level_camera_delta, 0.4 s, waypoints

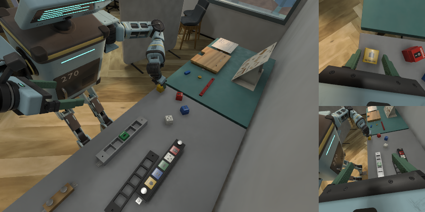R -235 339 333, 46 55 69, 84 -3 -54, 110. L 90 748 891, 32 88 35, 74 0 -67, 60. Base. Camera 805, 8 74 67, 99 -10 0

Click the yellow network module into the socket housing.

R500500500 L500508500500500500500
